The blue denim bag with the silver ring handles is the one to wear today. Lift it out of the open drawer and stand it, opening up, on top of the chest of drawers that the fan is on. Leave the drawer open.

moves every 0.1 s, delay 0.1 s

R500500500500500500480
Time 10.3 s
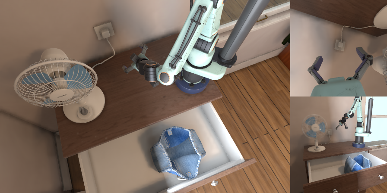C566 R482639352463560571434537434092e534563338

R502502497498500500500
R505506491495501500500
R510512482490502500500
R514518472485503501500
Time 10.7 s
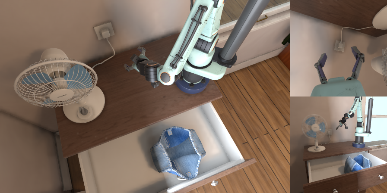C566 R482640351463561570434536434072e535563339

R519523465481504501500
R522527460478505501500
R523529456476505501500
R524530455476505501500
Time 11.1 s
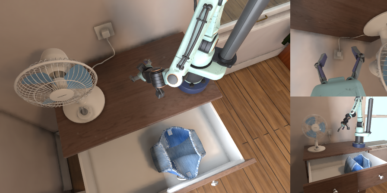C566 R487646342464572560432523431072e536562339

R524530454475505501500
R525530454475505501500
R525529454475505501500
R525529454475505501500
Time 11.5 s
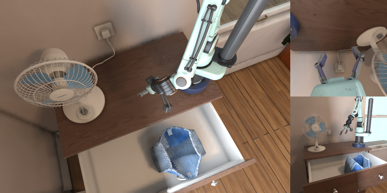C566 R495657326466586539427502431072e537562339

R525529454475505500500
R525530455475505500500
R525530455474505500500
R525529454474505501500
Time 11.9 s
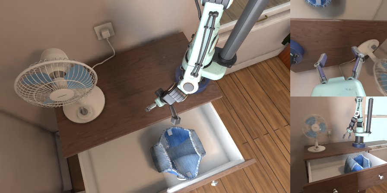C566 R502665314466592520424486436072e537563336

R525529455475505501500
R525529454475505501500
R525529454475505501500
R525529454475504501500
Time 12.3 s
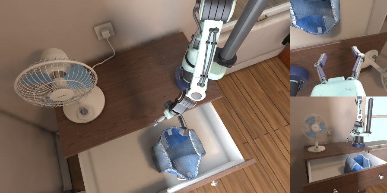C566 R510675298465594494421467448072e535567329

R522533457475504501500
R519540460475504501500
R512545468478504501500
R505546478482503501500
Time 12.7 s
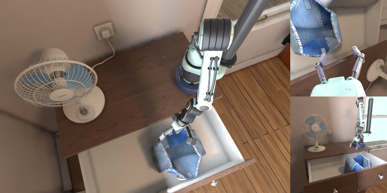C566 R516684286463589474420456460072e535575317

R500537488488502500500
R498524495
hold
hold
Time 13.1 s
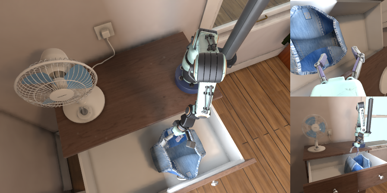C566 R518697280462584461419450470072e534588304

hold
hold
R496509495
R492517489
R487526484500500501500
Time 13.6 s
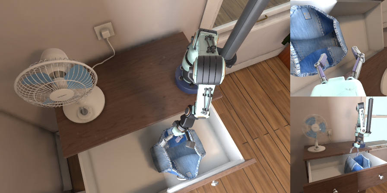C566 R517698280462584461419450471072e533589303

R485530481
R484533480
R484533480
R485531481
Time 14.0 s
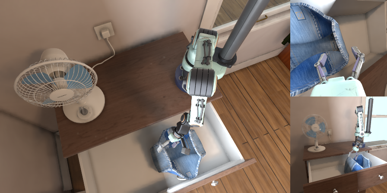C566 R513706275462584461419449471072e530598299

R488527484
R491519489e491520495
R495511494e493511498
hold
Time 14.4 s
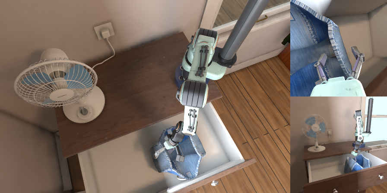C566 R510714270462584461419449471072e527606296

R500501499500500500460
R500500500500500500460
R500500500500500500460
R500500500500500500460
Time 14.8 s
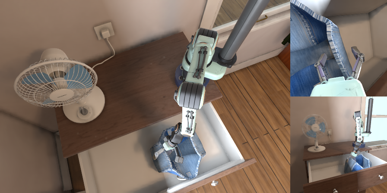C566 R509716269462584461419449471069e526608296

R500500500500500500460
R500500500500500500463
hold
hold
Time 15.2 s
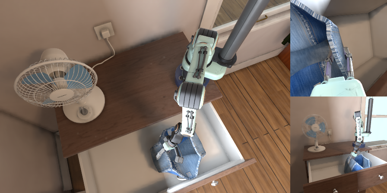C566 R509716269462584461419449471022e526608296

hold
hold
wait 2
R506486502
R512472504500500499500
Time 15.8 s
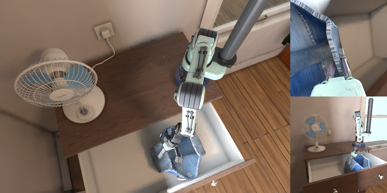C566 R509716269462584461419449471002e526608296

R519455506500500498500
R523445508501500498500
R528440510501500498500
R534440512501500498500
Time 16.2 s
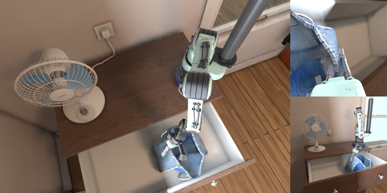C566 R513705270463584461418450471002e529597300

R541444515501500497500
R547450518
R552456519501500497500
R553462519
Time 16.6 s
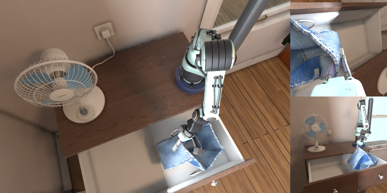C566 R525687274465586462417453470002e538580310

R547467517501500498500
R537470514
R526472510
R517474506
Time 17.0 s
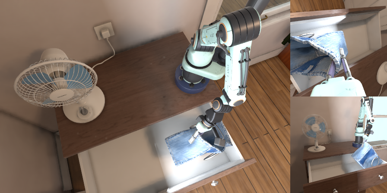C566 R540676280467587462416455470002e547571320

R510481503
hold
hold
hold
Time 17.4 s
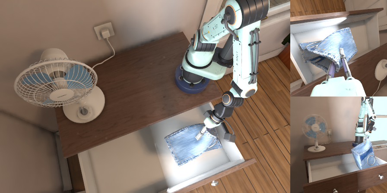C566 R544670281467587463416455470002e550567326

hold
hold
hold
R500493500500502499500
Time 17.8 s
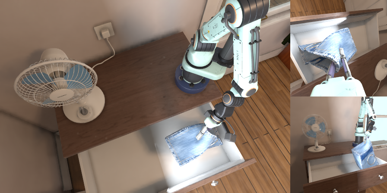C566 R544669281467587463416455470002e550566327

R499483500500504499500
R499466501500507500500
R498451501500510500500
R496439504501515500500
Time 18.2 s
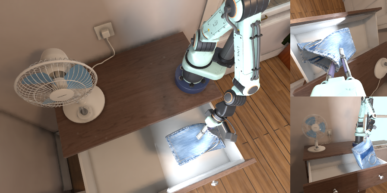C566 R544665281466587464415455472002e550564331

R493432508501519500500
R488428513500523500500
R483428519500525500500
R477433524500526500500
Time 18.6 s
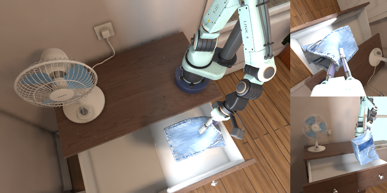C566 R542646283460587471412455487002e551559347

R472441529500527500500
R466456535500528500500
R462472540500528500500
R458486544500528500500
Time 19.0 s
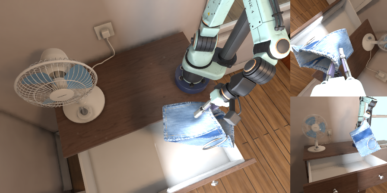C566 R536628290454587481411455509002e552558360

R455494546500528500500
R456498544501527500500
R459500542501525500500
R464500537500521500500
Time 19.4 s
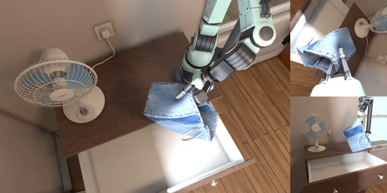C566 R521623305451587496419456537002e553558367

R469500532500517500500
R475500526500513500500
R479501522500509500500
R480506520
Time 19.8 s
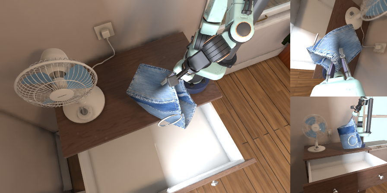C566 R511623315451587507428456553002e554559370

R479512520
R477517520500501501500
R475520521
R471521523
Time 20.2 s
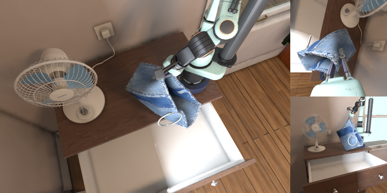C566 R504626321452587509430456556002e554559371

R468520526501500501500
R464519530
R461518533
R459518534501500501500
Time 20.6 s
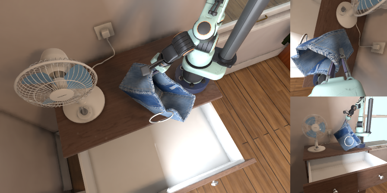C566 R494632329451587509431455556002e554559371

R459519534
R460522533
R461525532501500502500
R462528532
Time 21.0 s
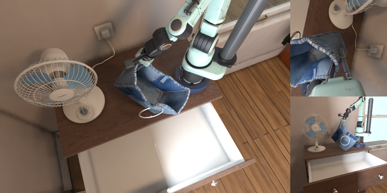C566 R482638339451586510431454556002e551558367

R463530531
R466532528
R469533525501500501500
R473534522
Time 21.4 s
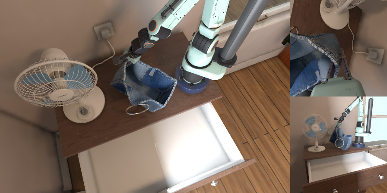C566 R470647349449586511431453555002e542558358

R476536520501500501500
R478537518
R480537517500500502500
R482535516
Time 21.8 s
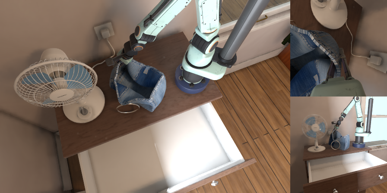C566 R462658355449585512432451554002e529562349

R484531514
R489522510
hold
R498505502501500500500
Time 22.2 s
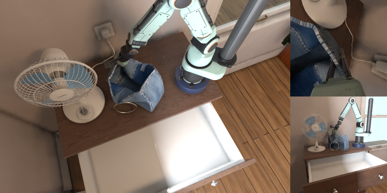C566 R457668359448584511432451555002e517568344

hold
hold
hold
R500500500500501500540
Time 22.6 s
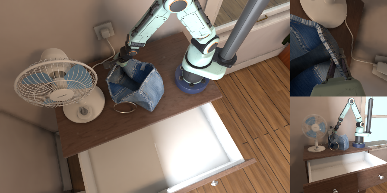C566 R456670360448584512432450554002e516569343

R500500500500501500540
R500500500500500500540
R500500500500500500540
hold
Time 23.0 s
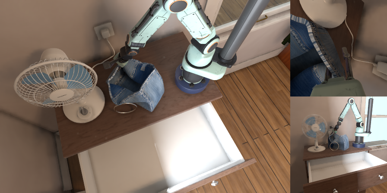C566 R456670360448584512432450554031e516569343

hold
hold
hold
R501498500
R504489499
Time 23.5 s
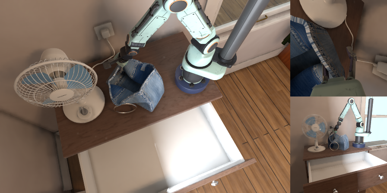C566 R456670360448584512433450554046e516569343

R509478498500500500520
R514467496
R518460494
R523455492
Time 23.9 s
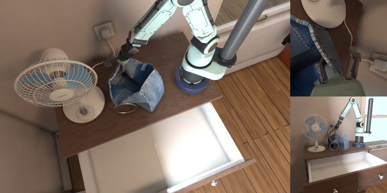C566 R458664359448584512433450554066e521565345

R527451489
R530450486
R531452486
R527458487
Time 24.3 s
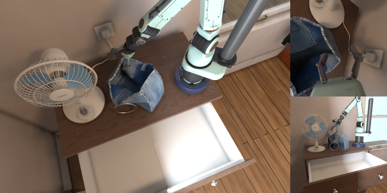C566 R466650356447584512432450554066e539559356

R522467490
R514479493
hold
hold
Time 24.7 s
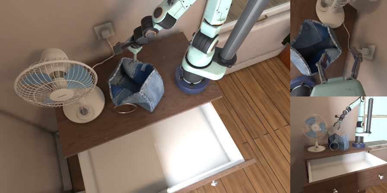C566 R473639353448584512432450554066e551558368

hold
hold
hold
hold
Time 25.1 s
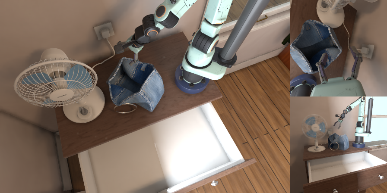C566 R474638352448584512433450554066e552558368

hold
hold
hold
hold
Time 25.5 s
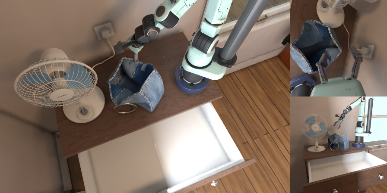C566 R474638352448584512433450554066e552558368

hold
hold
hold
hold
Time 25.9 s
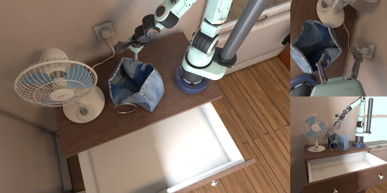C566 R474638352448584512433450554066e552558368

done
